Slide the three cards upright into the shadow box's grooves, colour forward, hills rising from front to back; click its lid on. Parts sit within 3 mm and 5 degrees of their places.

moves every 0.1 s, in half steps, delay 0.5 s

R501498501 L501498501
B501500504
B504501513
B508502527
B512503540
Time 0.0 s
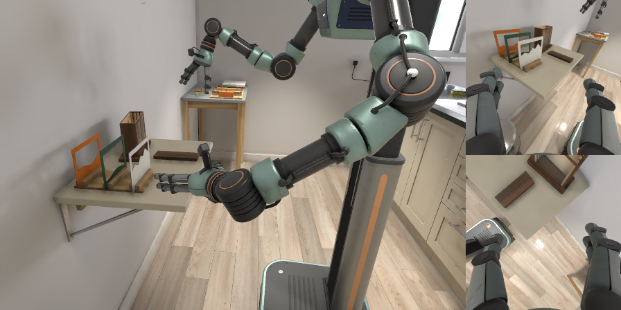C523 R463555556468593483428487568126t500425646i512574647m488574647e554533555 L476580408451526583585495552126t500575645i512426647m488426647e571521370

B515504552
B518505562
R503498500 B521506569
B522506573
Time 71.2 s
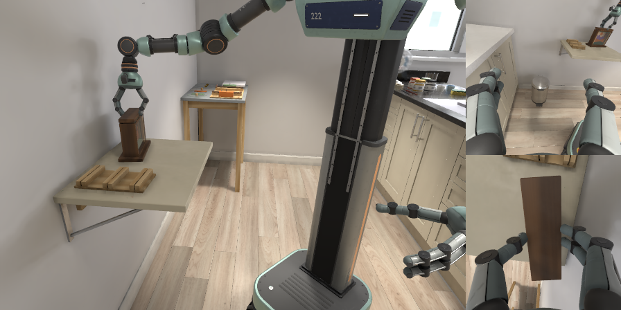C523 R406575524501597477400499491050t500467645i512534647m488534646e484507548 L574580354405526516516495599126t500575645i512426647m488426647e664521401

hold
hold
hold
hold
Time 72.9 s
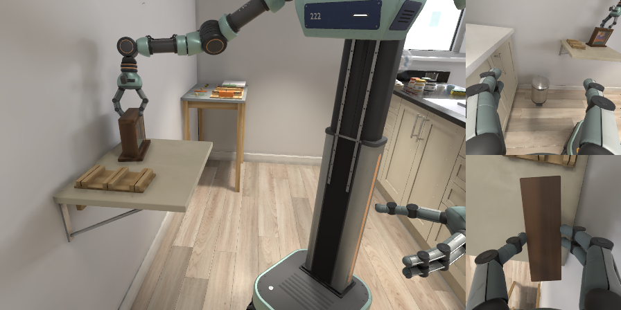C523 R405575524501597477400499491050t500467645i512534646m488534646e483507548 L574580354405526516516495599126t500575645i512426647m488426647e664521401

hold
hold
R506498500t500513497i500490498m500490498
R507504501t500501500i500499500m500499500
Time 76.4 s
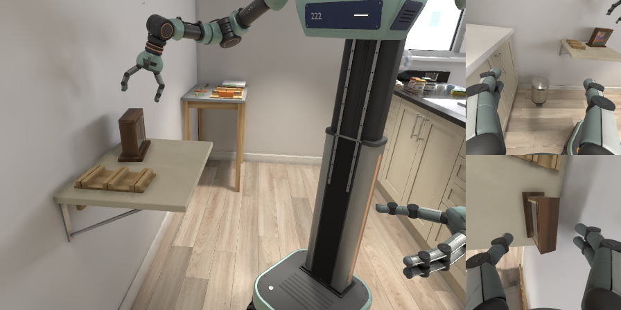C523 R419555516464593498408464487099t500441646i512558647m488558647e496503574 L574580354405526516516495599126t500575645i512426647m488426647e664521401

done
